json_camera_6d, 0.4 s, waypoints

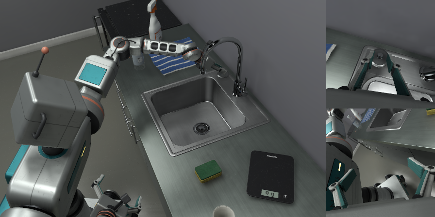R -153 288 1109, 11 -27 96, 86 51 5, 144. L 315 -214 1671, 71 25 66, 42 60 -68, 38. Camera 1994, -11 -71 -69
{"right": {"position": [-0.153, 0.288, 1.109], "rotation": [0.502, -0.817, -0.285, 0.858, 0.511, 0.047], "gripper": 0.144}, "left": {"position": [0.315, -0.214, 1.671], "rotation": [0.565, -0.759, -0.322, 0.420, 0.601, -0.680], "gripper": 0.038}}

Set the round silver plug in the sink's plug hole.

{"right": {"position": [-0.153, 0.288, 1.109], "rotation": [0.502, -0.817, -0.285, 0.858, 0.511, 0.048], "gripper": 0.144}, "left": {"position": [0.323, -0.208, 1.682], "rotation": [0.562, -0.762, -0.323, 0.422, 0.600, -0.680], "gripper": 0.038}}
